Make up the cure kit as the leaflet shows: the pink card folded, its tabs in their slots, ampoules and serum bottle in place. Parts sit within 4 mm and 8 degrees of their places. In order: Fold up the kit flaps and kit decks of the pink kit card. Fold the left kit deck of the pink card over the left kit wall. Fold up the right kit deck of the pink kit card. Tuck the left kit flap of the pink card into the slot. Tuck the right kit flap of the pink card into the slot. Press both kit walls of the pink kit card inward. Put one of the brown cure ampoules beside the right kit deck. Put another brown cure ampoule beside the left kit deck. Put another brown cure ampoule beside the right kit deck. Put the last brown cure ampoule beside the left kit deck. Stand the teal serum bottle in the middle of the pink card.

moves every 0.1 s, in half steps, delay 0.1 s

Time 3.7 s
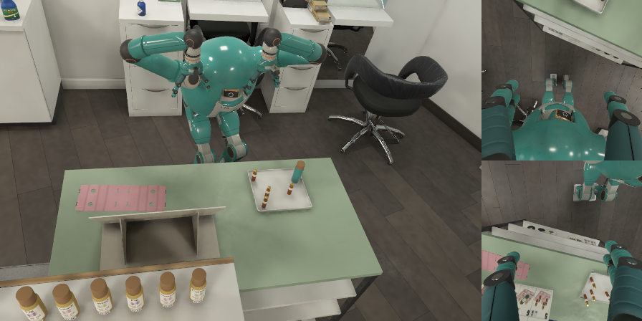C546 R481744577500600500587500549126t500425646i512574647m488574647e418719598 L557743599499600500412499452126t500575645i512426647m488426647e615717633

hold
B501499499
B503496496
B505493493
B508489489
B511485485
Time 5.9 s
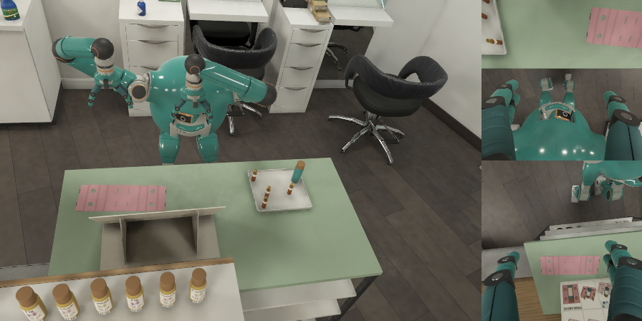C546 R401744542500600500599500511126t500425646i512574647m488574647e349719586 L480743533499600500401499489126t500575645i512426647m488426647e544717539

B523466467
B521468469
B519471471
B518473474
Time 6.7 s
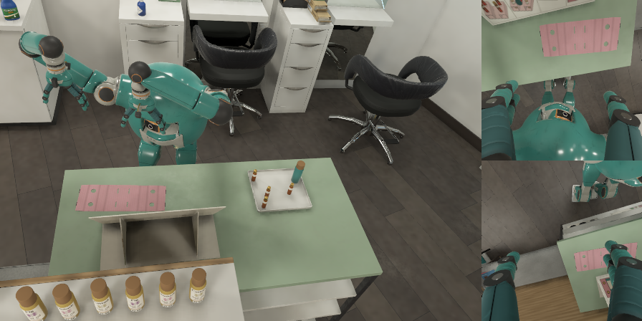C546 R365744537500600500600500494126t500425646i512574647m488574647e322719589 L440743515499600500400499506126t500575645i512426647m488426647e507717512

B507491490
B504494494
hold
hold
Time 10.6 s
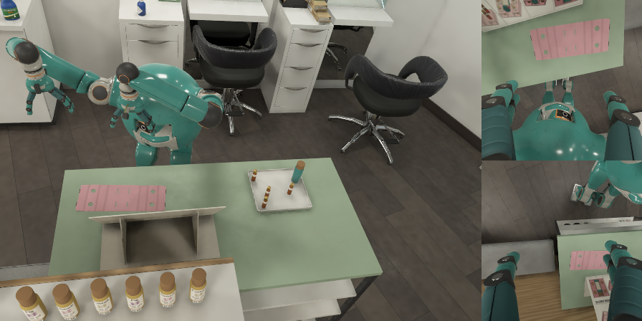C546 R354750529513599497595488528126t500425646i512574647m488574647e313728587 L435743513499600500400499508126t500575645i512426647m488426647e502717509

R488530464489456489500e484534481
R491536461489452489500e484536476
R495538459487448490500e485536472
R502540456486444491500
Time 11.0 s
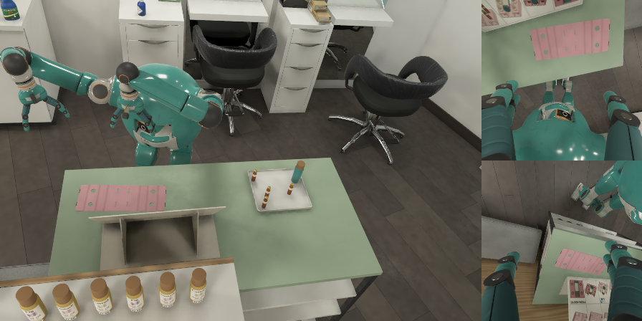C546 R353759520525597496574484565126t500425646i512574647m488574647e309736582 L434743513499600500400499508126t500575645i512426647m488426647e502717509

R508542454484440493500e492534462
R513546452484438493500e495530459
R520544451483436494500e497532454
R526546451481434495500e501524454
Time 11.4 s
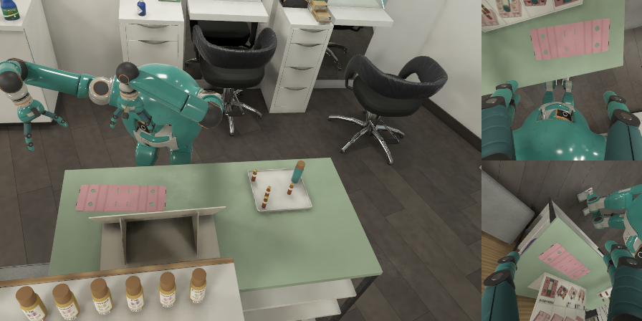C546 R356767510531595498540489591126t500425646i512574647m488574647e308744572 L435743513499600500400499508126t500575645i512426647m488426647e502717509

R530546451480432497500e506520450
R537542451478430500500e509518447
R542542453479428502500e513514445
R543542457479430502500e516508448
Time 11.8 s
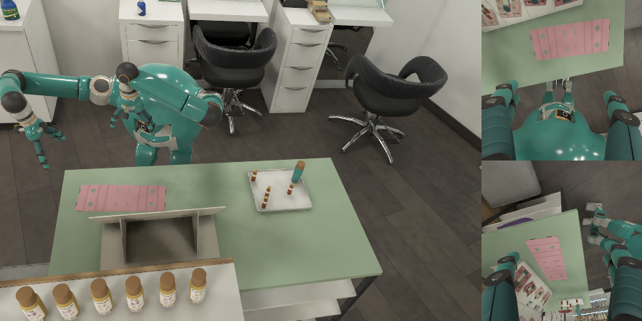C546 R365778499532595502480505598126t500425646i512574647m488574647e310748560 L435743513499600500400499508126t500575645i512426647m488426647e502717509

R545540461480430504500e519504450
R544536463481430505500e523494450
R544534465481432507500e525490454
R542532470481434507500e525492456
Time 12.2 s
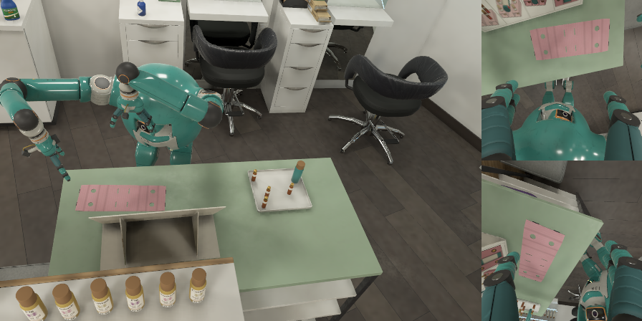C546 R375787491526596504433515573126t500425646i512574647m488574647e315747549 L435743513499600500400499508126t500575645i512426647m488426647e502717509

R541528473482436509500e528490457
R535526475485440510500e529484460
R532524479487444510500e526482468
R527518481488448509500e524482473
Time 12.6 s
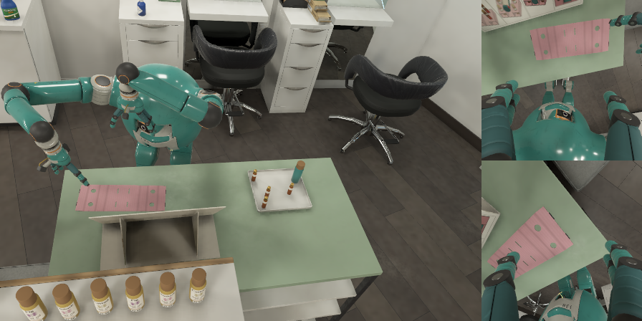C546 R382792486518598504407515535126t500425646i512574647m488574647e321744540 L435743513499600500400499508126t500575645i512426647m488426647e502717509

R521518483489452511500e526484473
R518516484491458510500e525480477
R516512487493464509500e521480483
R513508490493470509500e519486484
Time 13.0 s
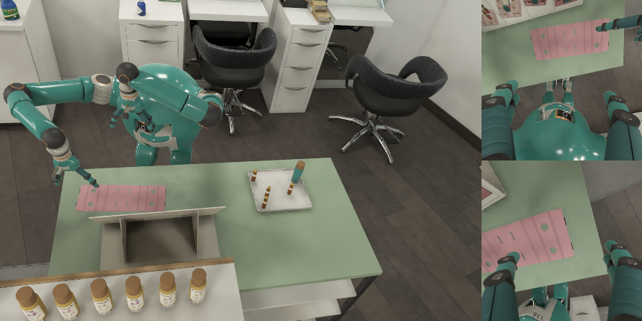C546 R386795483509600502400509504126t500425646i512574647m488574647e327740535 L435743513499600500400499508126t500575645i512426647m488426647e502717509

R508506493495474509500e515490488
R506506493498480505500e512492491
R505504496499488503500e507494495
R501500497498494501500
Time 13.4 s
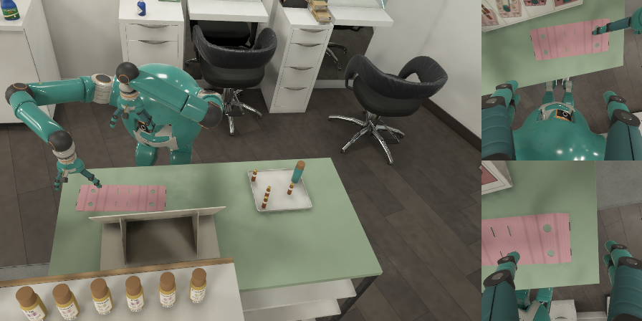C546 R387796481505600501401506490126t500425646i512574647m488574647e330739533 L435743513499600500400499508126t500575645i512426647m488426647e502717509

R500500500
hold
hold
Rt500501500i500499500m500499500 L503506497t500498500i500502500m500502500
R500502500t500505502i500496501m500496501 L510516492500498500500t500494502i500504502m500504502e516498502
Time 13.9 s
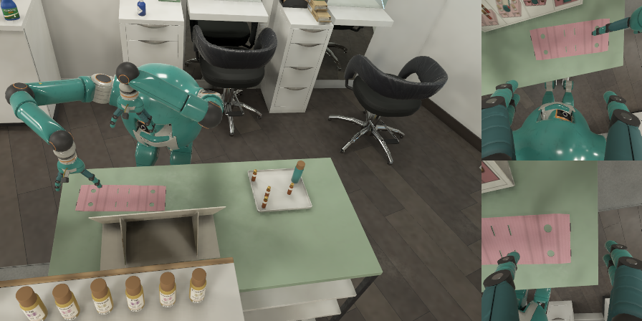C546 R387796481506600501401506490126t500425646i512573647m488573647e329739533 L435744513499600500400499508126t500575646i512427647m488427647e503717509

R500504500t500503500i500497500m500497500 L518530484500496500500t500497500i500503500m500503500e535494506
R500506500t500508500i500492500m500492500 L525544477501496502500t500492500i500508500m500508500e546504501
R500508500t500509499i500490499m500490499 L537564468501494502500t500490499i500510499m500510499
R500510500t500506502i500495501m500495501 L546580458499492503500t500490499i500510499m500510499
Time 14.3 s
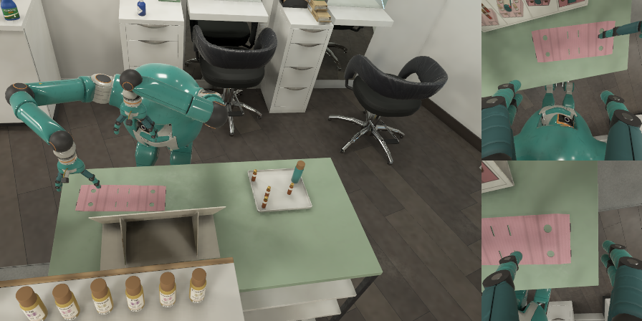C546 R387798481506600501401506490114t500434646i512564647m488564647e329739533 L440754508499600500400499505113t500565646i512436647m488436647e512719509

R499510498t500517503i500487503m500487503 L549586455499492503500t500493499i500510499m500510499
R500510500t500502499i500495499m500495499 L549588455501490502500t500494500i500511500m500511500
R500510500t500504497i500493498m500493498 L552594452501490502500t500495500i500512500m500512500
R502510499t500502497i500495498m500495498 L554600451499490503500t500494500i500512499m500512499e562552499
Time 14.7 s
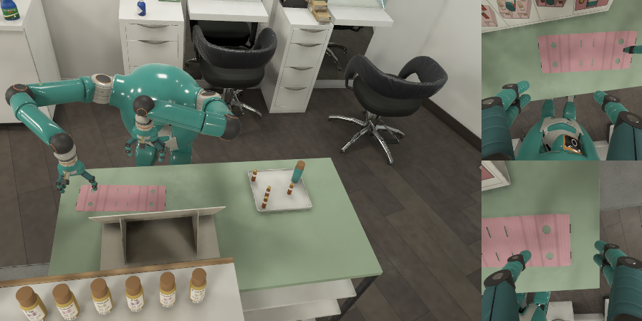C546 R387799481506600501401506490096t500443648i512556648m488556648e329740533 L450771499497600500400497498094t500558646i512447647m488447647e525731506

R502512499501500502500t500507499i500490499m500490499 L551602456499490503500t500493500i500512494m500512494e559552502
R500510500t500508500i500488498m500488498 L544598463499492503500t500492500i500512489m500512489e546548503
R500508500t500509500i500488494m500488494 L528588474t500491499i500512486m500512486
R500506500t500508499i500487487m500487487 L516572485500496500500t500491495i500504493m500504493
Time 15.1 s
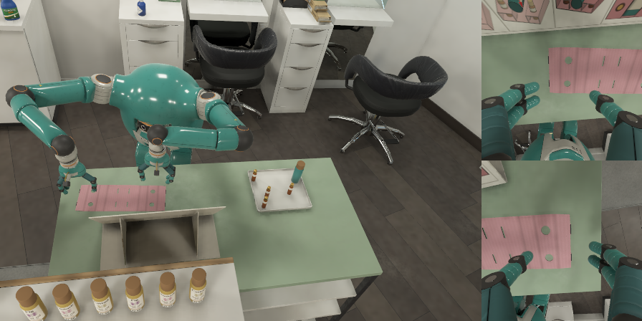C546 R387802481505600501401505490079t500449646i512545645m488545645e329741532 L460793490495600500400495492069t500549646i512463639m488463639e536742506

Rt500507496i500489486m500489486 L507548495t500491491i500503494m500503494
R498502501t500507493i500496493m500496493 L502528499t500491488i500502497m500502497
Rt500508490i500498496m500498496 L500512500t500488490i500501500m500501500
Rt500510487i500499498m500499498 L500506500t500488498i500506498m500506498
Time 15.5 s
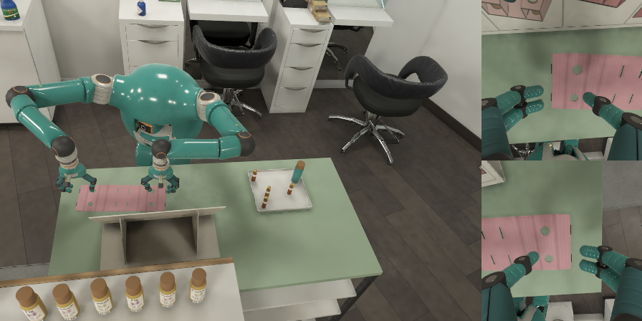C546 R387802481505600501401505490057t500459641i512533633m488533633e329741532 L461802489495600500401495490051t500537635i512469631m488469631e537745505

Rt500512495i500495498m500495498 Lt500503502i500500499m500500499
Rt500498501i500499499m500499499 Lt500502498i500500499m500500499
Rt500498500 Lt500499498i500502499m500502499
Rt500500497i500500499m500500499 Lt500499496i500499500m500499500
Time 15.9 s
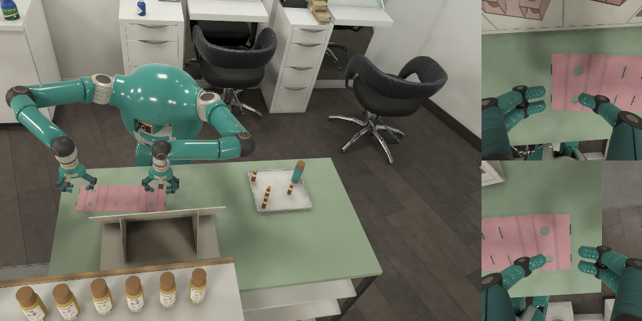C546 R387802481505600501401505490046t500467634i512530631m488530631e329741532 L461802489495600500401495490046t500533633i512470630m488470630e537746505

R500502500t500507498i500494498m500494498 L500502500t500498497i500500501m500500501
R500508500t500503497i500499500m500499500 L501508502499500503500t500500498i500502500m500502500
R499518503499500498500t500503498i500497500m500497500 L503516503t500499499i500503500m500503500
R497532503t500503498i500498501m500498501 L506530504500498504500t500496499i500502499m500502499
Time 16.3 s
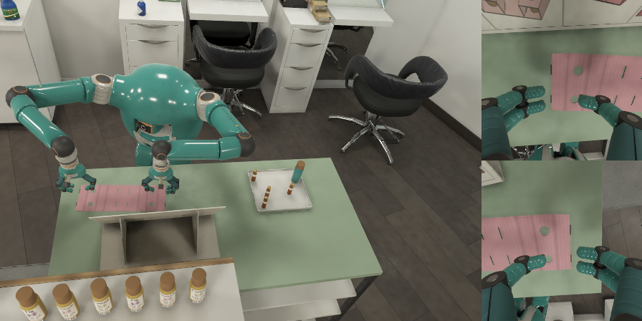C546 R387804482505600501401505490040t500470630i512528630m488528630e329742532 L461804489494600499401494490042t500531630i512472630m488472630e538747506

R495544504500498496500t500506498i500497500m500497500 L508542503500498506500t500490497i500506498m500506498
R495546504502498495500t500503500i500498501m500498501 L509542505500500506500t500495500i500505500m500505500
R496540501i500499500m500499500e494510502 L506534504500500504500t500497501i500504501m500504501
R498528501t500507498i500493498m500493498 L503526503t500501501i500500501m500500501
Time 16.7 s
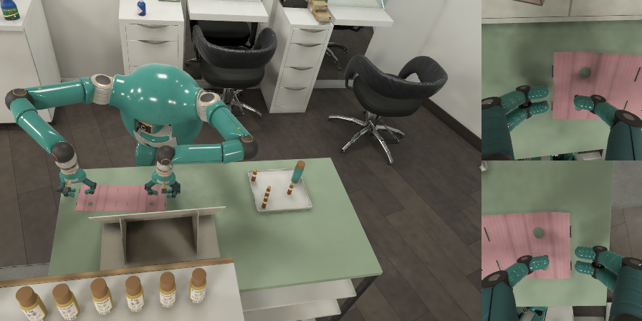C546 R386814482508600502401508489033t500475629i512525630m488525630e327746533 L463813490490599499401490489031t500524629i512477630m488477630e541751507

R498520501t500501500i500498500m500498500 L503520501t500493497i500507498m500507498
R498516501t500504498i500496499m500496499 L500516500t500500499i500502500m500502500
R500512500t500509496i500492497m500492497 L500512500t500494498i500507498m500507498
R500508500t500499501i500501501m500501501 Lt500503502i500497501m500497501
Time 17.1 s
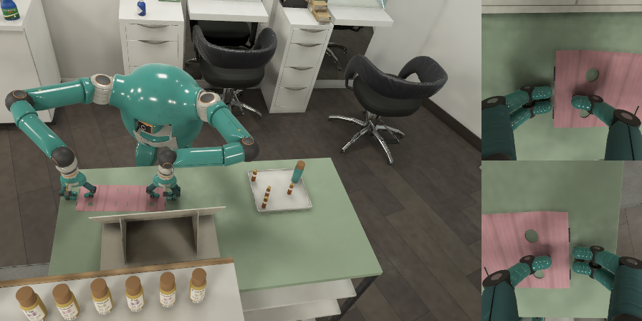C546 R386817482508600502401508489022t500480627i512519629m488519629e327747532 L463816490490599499401490489024t500521628i512481629m488481629e542753507

L500502500
Li500495502m500495502
Ri500504502m500504502 Li500495502m500495502
Ri500504502m500504502 Li500496502m500496502
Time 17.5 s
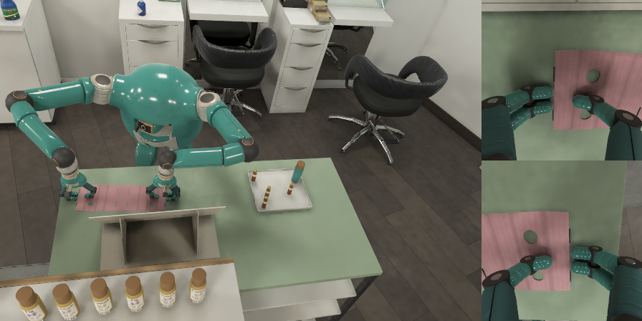C546 R386817482508600501401508489027t500477629i512521630m488521630e327747532 L463816490490599499401490489028t500524629i512479630m488479630e541753507

Li500496502m500496502
R500502500i500504502m500504502 Lm500496502
R504502500 L496502500
R509502501 L490500497i500497502m500496502
R512502502 L488500498
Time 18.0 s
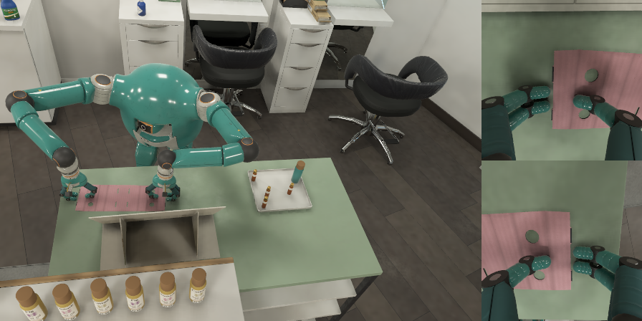C546 R387817482508600501401508489031t500477629i512524631m488524631e328747532 L462816490490600499401490489032t500524629i512475631m488475631e540753506

R512502502 L488502498m500499502
R509502501 L491502499i500500501m500501501
R507502502501500502500i500500501m500500501 L494502500499500498500
R504502500499500509500i500499501 L496502500501500491500i500501500m500502500
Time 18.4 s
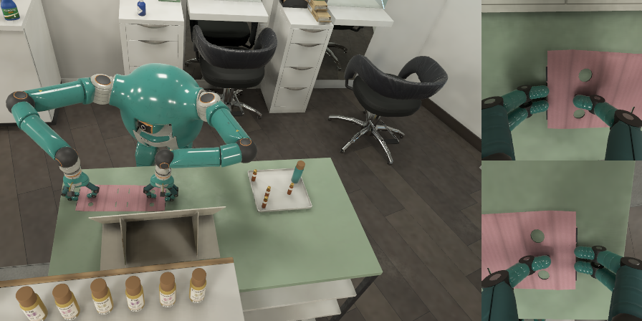C546 R388817483506600501401506489032t500477629i512525632m488525632e329747531 L460816490492600499401492489033t500524629i512475632m488474632e539753505

R504502500499500513500m500498500 L496502500501500487500i500502500
R504500500499500513500i500498500 L496500500500500485500m500503500
R504500500499500513500i500497499m500497499 L496498500500500485500i500503499m500504499e470486488
R507498502498500516500 L495496498502500484500i500504499
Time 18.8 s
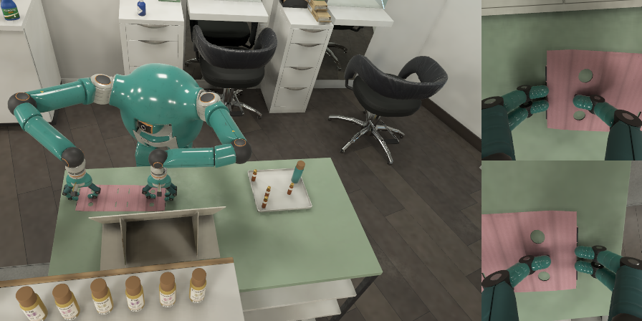C546 R388817483495600500401495490032t500477629i512525632m488525632e332746528 L460816489504600500401504489032t500524629i512475632m488475632e532751502

R507494502498500516500t500499500i500497498 L493494498501500487500i500503498
R507492502501498504500t500502499i500495497m500495497 L494490500501500497500t500498499i500505497m500505497
R506490500502498493500t500505498i500492496m500492496 L494488500499500509500t500495498i500508496m500508496
R506492500501500491500t500508496i500489495m500490495 L496490500t500493497i500510496m500510496
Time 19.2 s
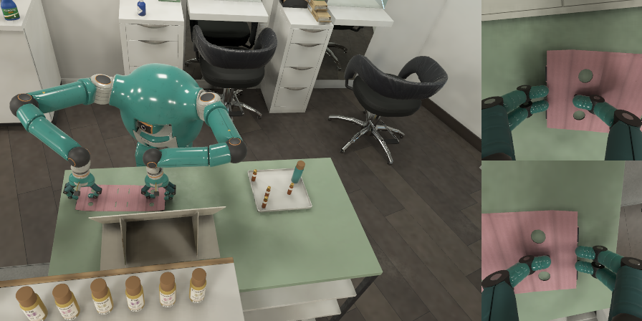C546 R388815483493600500401493489029t500480628i512525631m488525631e333745527 L460814489505600500401505489029t500521628i512475631m488475631e530750502

Rt500507497m500489496 Lm500510496
Rm500490496 L491498499499500503500
R509498501t500493504i500498500m500498500 Lt500506503i500502499m500502499
hold
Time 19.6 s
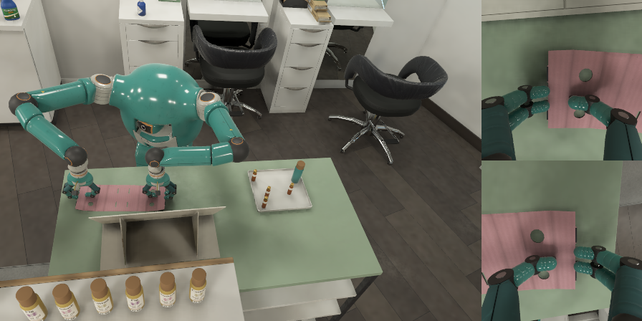C546 R388815483494600500401494490024t500484626i512524631m488524631e333745528 L460814489504600500401504489025t500518627i512476631m488476631e531750502

Lm500503499
R507498502499500498500i500496499m500496499 Li500504499
R507494502501500491500i500495498m500495498 L493494498499500509500i500505498m500505498
R507488502500498485500i500494498m500494498 L493488498498500516500i500506498m500506498
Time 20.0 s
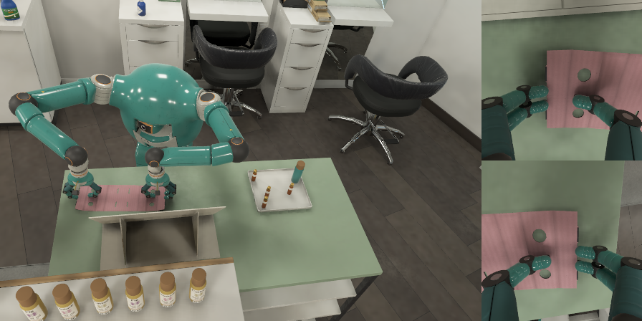C546 R389815483496600500401496490033t500477630i512526632m488526632e332745528 L460813489502600500401502489033t500524630i512474632m488474632e532750503

R511484500500498485500i500493497m500493497 L491484499498500516500
R515484500502500488500 L487484499498500512500i500507497m500508497
R520486503502500493500i500492497m500492497 L480486499i500508497
R525490503i500491496m500491496 L476488499500500504500i500509497m500509497
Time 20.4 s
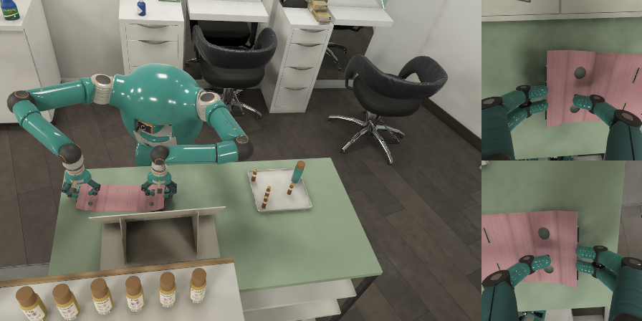C546 R391811483505600501401505489030t500476630i512523631m488523631e330745530 L458810489494600499401493489030t500524630i512477630m488477630e535749504

R529494503i500490496m500490496e513490490 L471492498i500509497m500510497
R522494502i500499500m500499500 L475496497i500500501m500501500
R523498504i500503502m500503502 L477500496i500496501m500497501
R522506502i500504502m500504502 L478504498m500496502
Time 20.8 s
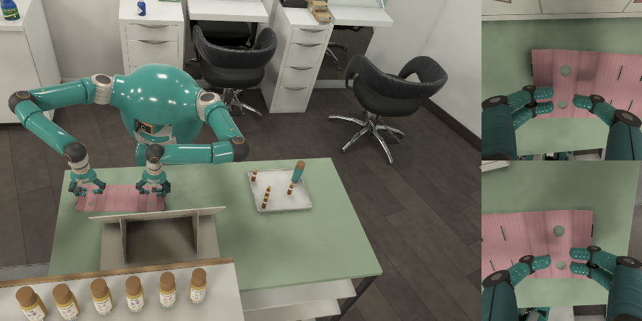C546 R396811484504600501401505489027t500477630i512520630m488520630e333743527 L452809489493600499401493489027t500524630i512479630m488480630e530749502

R520512501i500503501m500503501 L482510498i500497501m500497501
R516514502 L484516498
R514518503 L486520497m500499500
R512520502 L487520499
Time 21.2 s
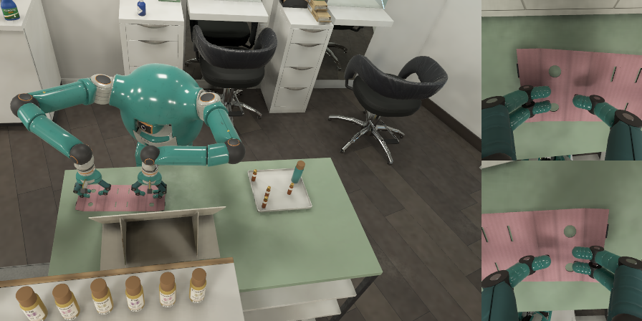C546 R400813484505600501401505489028t500477630i512522630m488522630e335745525 L449812488493600499401493489029t500524630i512478631m488478630e527751500

R508518499 L491518499
R506516500 L496516500
R502510499 L498510501
R498506501 L500504500
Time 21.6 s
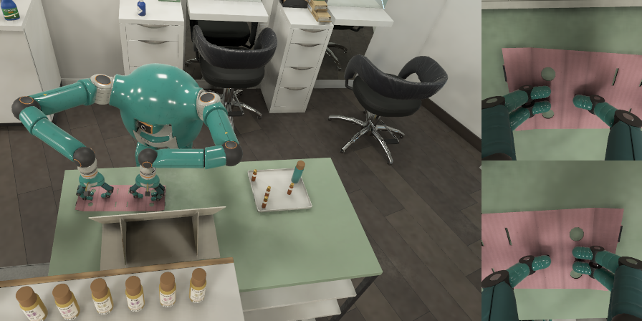C546 R401817484505600501401505489028t500477630i512522630m488522630e336746524 L448815488493600499401493489029t500524630i512477631m488478630e525753500

hold
R498498501 L503498501
R494484500i500501501 L507484502
R488468498 L511470500e511480506
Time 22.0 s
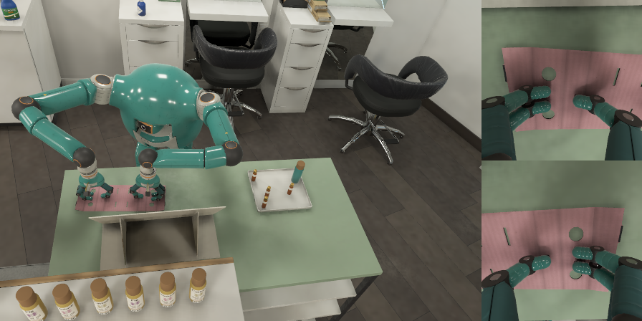C546 R400815484505600501401505489029t500477630i512522631m488522630e336746525 L449813488493600499401493489029t500524630i512477631m488478630e526752500

R480464497 L520464503e521474511
R473466498 L529466503
R471474497 L531474503
R471486497 L529486503
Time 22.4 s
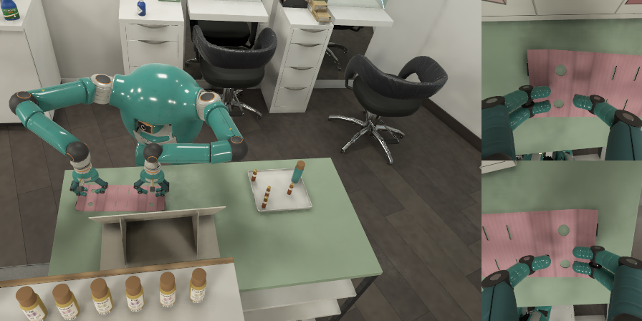C546 R395808483505600501401505489029t500476630i512523631m488522630e333743528 L454807489493600498401493489029t500524630i512477631m488478630e532748503

R480494497 L520494501
R491498499 L509498501
hold
hold
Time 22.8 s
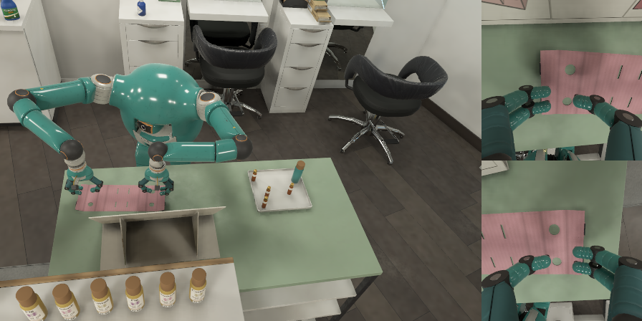C546 R392808483505600501401505489029t500476630i512523631m488522630e331743530 L457806489493600499401493489029t500524630i512477631m488478630e534748504

hold
R475506497 L522506502
R455514496 L543514505
R460522497 L538522504
R475528497 L525528503502500499500
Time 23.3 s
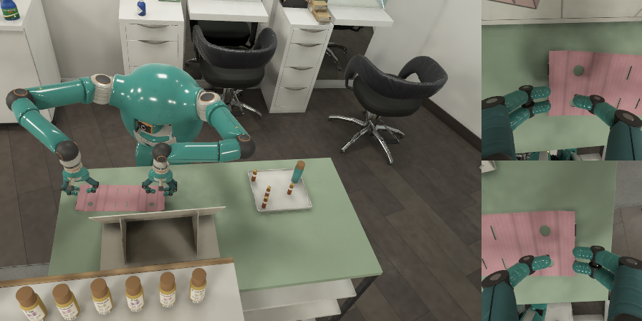C546 R385810482505600501401505489029t500476630i512523631m488522630e328744533 L463809490493600498401493489029t500524630i512477631m488478630e540749507

R488530498498500512500 L512532502503500490500
R499528498496500523500e523494478 L502532499500500485500
R506520500498500518500 L493522498500500489500
R512510502 L491512499
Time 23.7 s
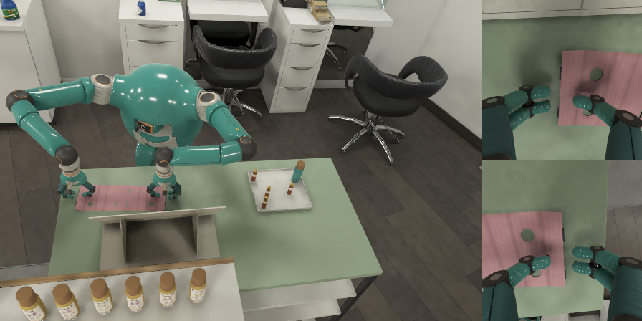C546 R384816482495600500401495489029t500476630i512523631m488522630e331745529 L464815490500600500401500489029t500524630i512477631m488478630e537751504

R514504503 L487504499
R516502502 L485502500
R513500501 L488500498
R509498501t500499500 L490498497
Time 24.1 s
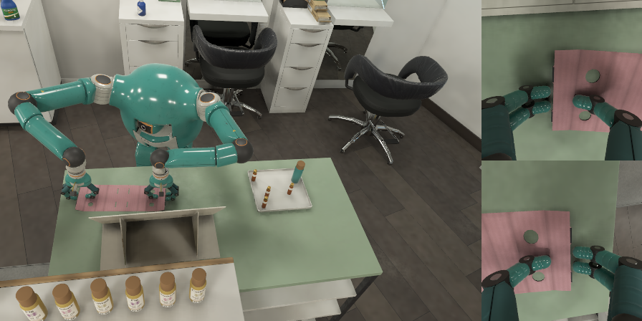C546 R387817482494600500401494489029t500477629i512523631m488522630e332745528 L462816490500600500401500489029t500523629i512477631m488478630e534752503

R509496501499500503500 L491496499502500493500
R511496500500500504500i500499499 L489494500502500488500
R509494501500500500500 L491492499e478486494
R506492500500500496500 L493490498499500503500i500503499
